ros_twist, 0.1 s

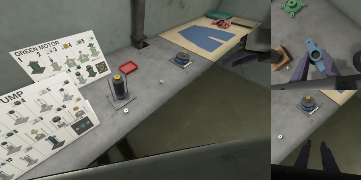R 409 -445 282, 52 -23 -82, -41 -91 0, 28. L 332 826 96, 2 51 -86, 100 -4 0, 35. Base. Camera 144 -11 528, 60 -10 -79, -16 -99 0

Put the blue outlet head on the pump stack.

right_twist: {linear: {x: 0.000, y: 0.000, z: 0.000}, angular: {x: 0.00, y: 0.00, z: 0.00}}
right_gripper: {position: 0.028}
left_twist: {linear: {x: 0.006, y: -0.045, z: 0.232}, angular: {x: -0.02, y: 0.01, z: -0.13}}
left_gripper: {position: 0.025}
cmd_vel: {linear: {x: 0.000, y: 0.000}, angular: {z: 0.00}}
